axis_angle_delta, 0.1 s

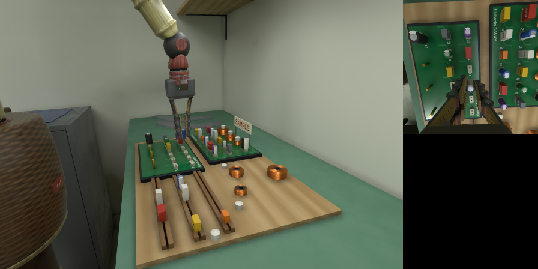R 573 124 101, 1 -1 -100, 99 10 1, 15. Camera 511 -603 325, 16 94 -31, 98 -18 -4

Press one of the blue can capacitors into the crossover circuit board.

position: -0.3 2.1 -0.9; rotation: 0.98 0.20 0.08 0.6; gripper: 0.0
